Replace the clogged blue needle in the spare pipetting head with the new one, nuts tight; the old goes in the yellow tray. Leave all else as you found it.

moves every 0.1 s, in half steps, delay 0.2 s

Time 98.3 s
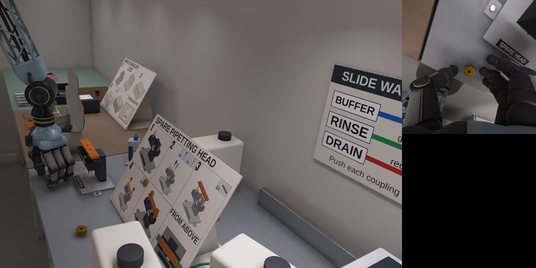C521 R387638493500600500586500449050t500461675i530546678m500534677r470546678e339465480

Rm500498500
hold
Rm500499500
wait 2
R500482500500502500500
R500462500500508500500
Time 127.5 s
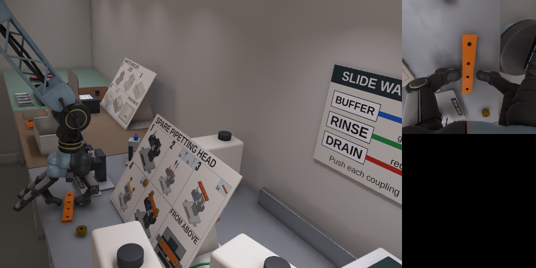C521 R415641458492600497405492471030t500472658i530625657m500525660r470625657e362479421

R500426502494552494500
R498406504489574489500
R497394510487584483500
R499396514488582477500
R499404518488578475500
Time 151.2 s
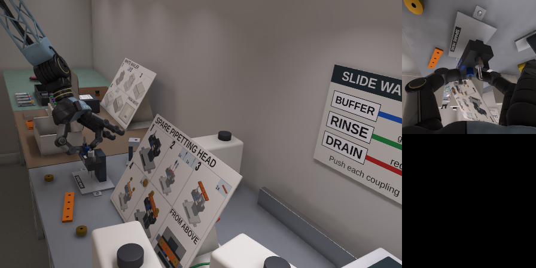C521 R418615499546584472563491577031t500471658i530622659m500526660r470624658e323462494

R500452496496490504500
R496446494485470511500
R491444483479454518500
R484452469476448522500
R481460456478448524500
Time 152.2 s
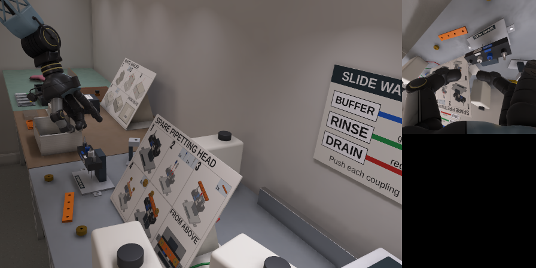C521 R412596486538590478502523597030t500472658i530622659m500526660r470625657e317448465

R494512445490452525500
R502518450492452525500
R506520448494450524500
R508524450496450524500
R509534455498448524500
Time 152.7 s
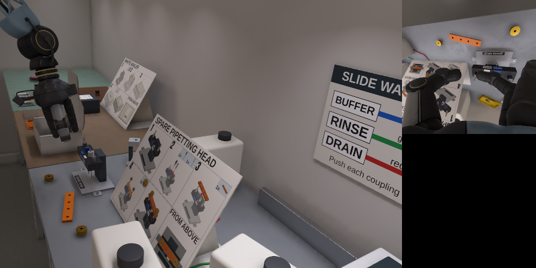C521 R411599473527595484457527586030t500472658i530622659m500526660r470625657e321448452

R513542459498444524500
R515544461498442522500
R513552465500436522500
R512566469502430522500
R514576471504422520500
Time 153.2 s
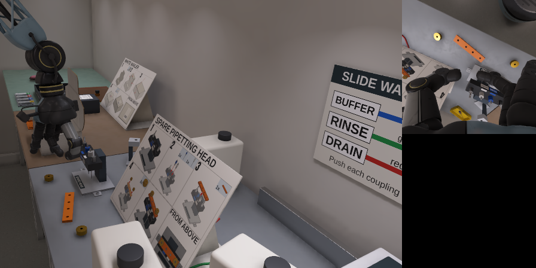C521 R413608463515599491421517559030t500472658i530622659m500526660r470625657e331452440

R512586477505412518500
R507592483505410516500
R505584492503422510500
R500562496504440504500
R498530500502466500500
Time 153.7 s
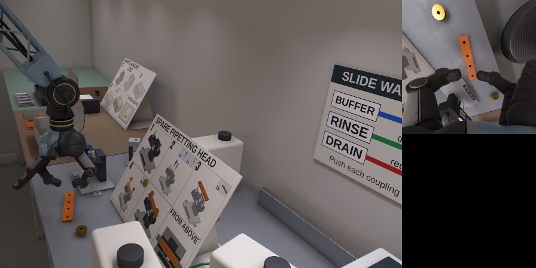C521 R415629457500600499400500491030t500472658i530622659m500526660r470625657e351469419

hold
hold
hold
R500502500
R500518500
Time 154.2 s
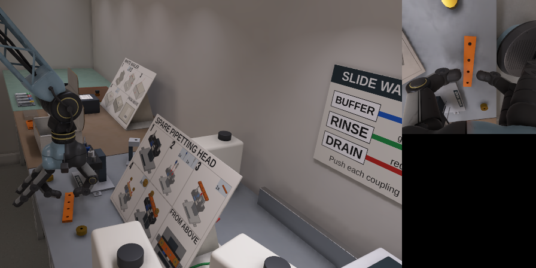C521 R415635457500600500404500471030t500472658i530622659m500526660r470625657e357476414

R500534500500502500500
R500540500
R500534500
R500520500
R500508500
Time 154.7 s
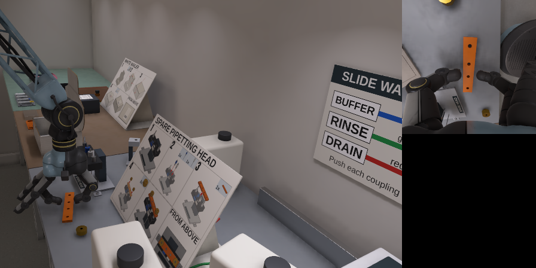C521 R415641457499600500404499472030t500472658i530622659m500526660r470625657e361480415

hold
hold
hold
Rt500501500i500502498m500499500
Rt500505500m500495500
hold
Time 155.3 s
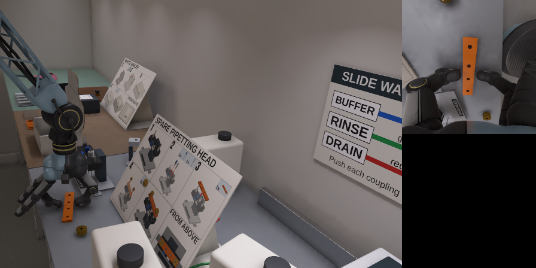C521 R415643457500600500404500472030t500472658i530622659m500525660r470625657e361480415

Rm500495500
Rt500503500m500495500
Rt500503500m500495500
Rt500503500m500495500
Rt500500499m500498499
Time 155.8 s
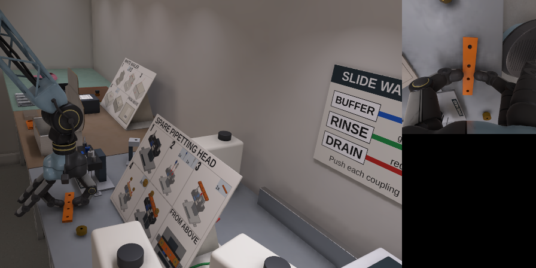C521 R415642457500600500404500472019t500477658i530621660m500519660r470625657e361480415

Rt500502498i500501499m500494497r500495504
Rt500505496i500497503m500490494r500493506
Rt500506496i500493506m500489494r500493506
Rt500508496i500492506m500488494r500492506
Ri500492506r500492506
Ri500493505r500492506
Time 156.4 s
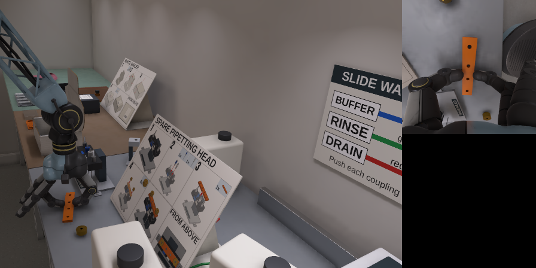C521 R415643457500600500404500472018t500477658i530617664m500518660r470618662e361480415

Ri500493504r500492505
Rr500492505
Ri500496502r500492505
Ri500494503r500492505
Ri500493504r500493504
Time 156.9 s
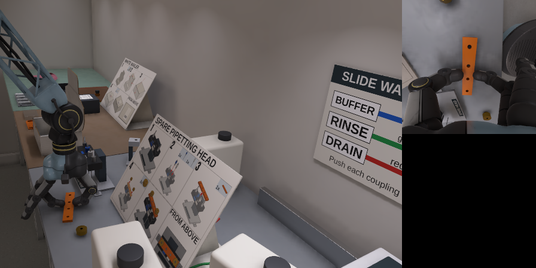C521 R415643457500600500404500472018t500477658i530606671m500518660r470606671e361480415

hold
Ri500495502
hold
hold
R498484500i500497501r500498500
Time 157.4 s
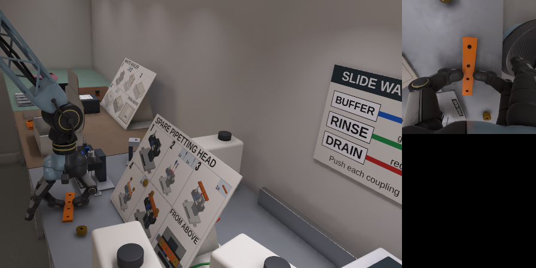C521 R415642457500600500404500472018t500477658i530597675m500518660r470599675e361480415

R500468500
R500452500r500498501
R500444500500496500500r500498501
R500424504500492500500
R502404506500490500500
R503390516500490500500
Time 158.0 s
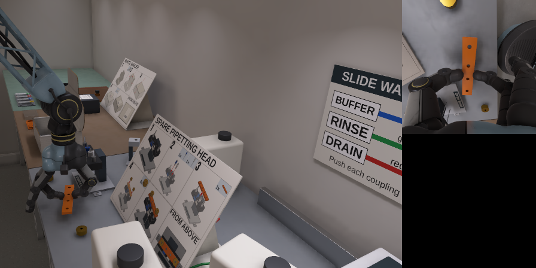C521 R415633457500600500405500470018t500477658i530594676m500518660r470596676e354473413

R504386528500488500500
R506392549500486500500e460466501
R507406567500486502500e480486495
R509436591500488502500e509506509
R514466609500488502500
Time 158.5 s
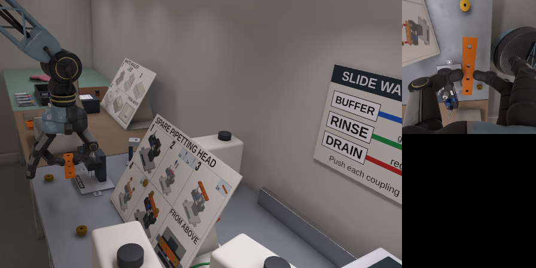C521 R416606465501600499408500460018t500477658i530594676m500518660r470595676e343463413

R513494617502488500500
R512514609502488500500
R508528581500490500500
R506532555500494500500
R502524526
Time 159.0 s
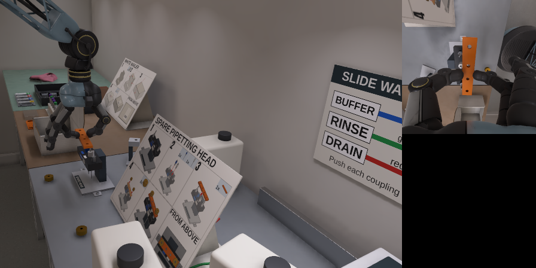C521 R419600488500600500412500452018t500477658i530594676m500518660r470595676e350468420

R499510508502498498500
hold
hold
hold
hold
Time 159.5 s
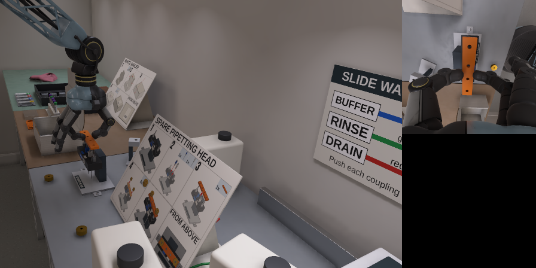C521 R420605495500600500414500449018t500477658i530594676m500518660r470595676e355471425

R500504498
R500508498
R500510498
R500510500
R500510500
R500512500
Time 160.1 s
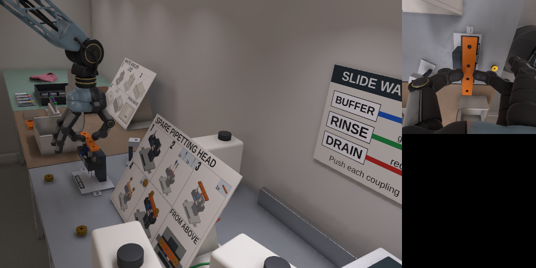C521 R420607495500600500414500449018t500477658i530594676m500518660r470595676e356472425

R500512500
R500512500
R500510500
R500510500
R500510500
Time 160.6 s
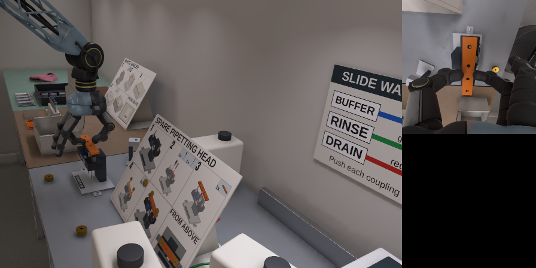C521 R420609495500600500414500449018t500477658i530594676m500518660r470595676e357473425

R500512500
R498510500
R498508502
hold
R500500500
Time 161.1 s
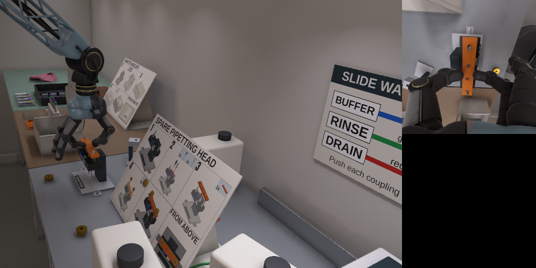C521 R419612495500600500414500449018t500477658i530594676m500518660r470595676e358475425

hold
hold
Rt500506498m500491496
Rt500502499m500497499
Rt500499500m500501500
hold
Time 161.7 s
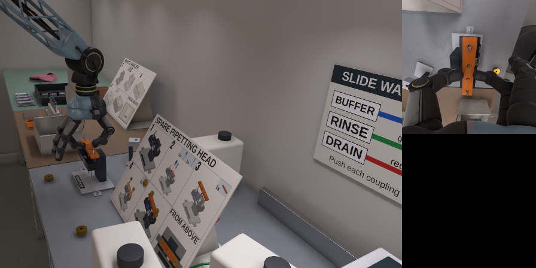C521 R420612495500600500414500449018t500477658i530594676m500518660r470595676e358475425

Rt500498500
Rt500497500i500509496m500504500r500509496
Rt500494500i500519490m500507500r500517491
Rt500492500i500520489m500510500r500520488
Rt500494500i500517488r500519487
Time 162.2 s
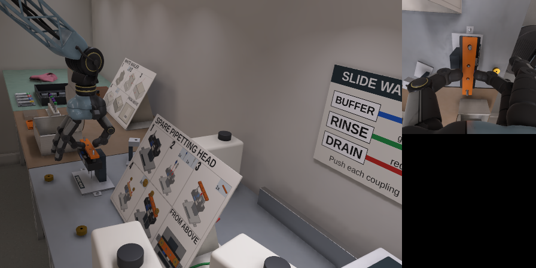C521 R420612495500600500414500449025t500474658i530602673m500522660r470603673e358475425

Ri500513490r500513490
Rt500499500i500509492r500509492
Ri500506495
Ri500503497r500503497
hold
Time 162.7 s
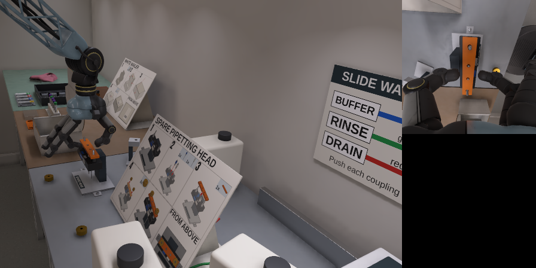C521 R419612495500600500414500449038t500468658i530623658m500529660r470622659e358475425

Rr500501499
hold
R500498500
R500486500r500501500
R498470500500502500500
R490460499500506500500
R478462498500514500500
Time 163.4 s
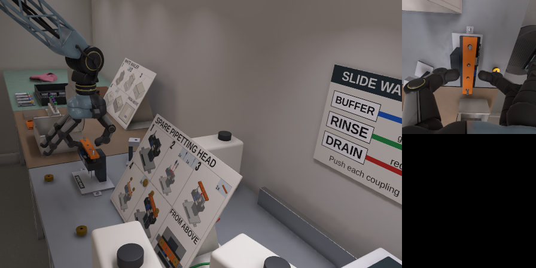C521 R419610495500600500414500449038t500468658i530624657m500529660r470626656e357473425

R450472496500526502500
R420482494500538502500
R394496492500548504500
R388514492500552506500
R402548493499554508500
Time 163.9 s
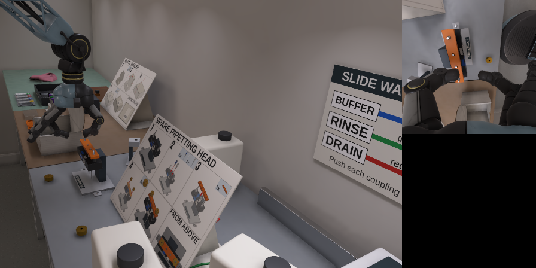C521 R405604494500600500404500473038t500468658i530624657m500529660r470625657e345462427

R424580494499554508500
R448602498500552506500
R470602498500548506500
R484588499500538504500
R496566500500528502500
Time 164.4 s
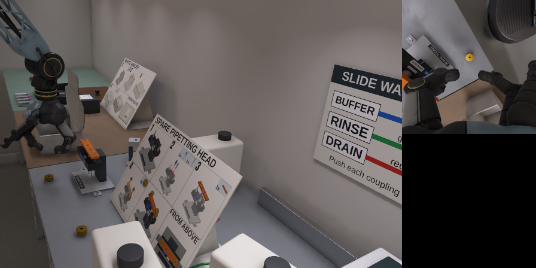C521 R388620493495600501401495514038t500468658i530624657m500529660r470625657e344461434

R498536500498516500500
hold
hold
hold
hold
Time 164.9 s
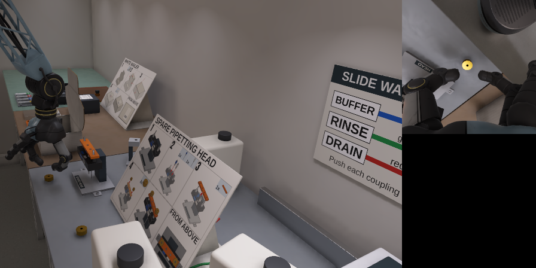C521 R386632493494600501405494532038t500468658i530624657m500529660r470625657e351467441

R500516500
R498532498
R498544498
R498542498
R500536498
R500528500
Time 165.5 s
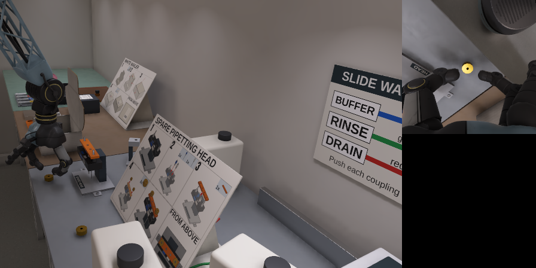C521 R386638493494600501405494531038t500468658i530624657m500529660r470625657e356471443

R500516500
hold
hold
hold
Rt500504500m500496500
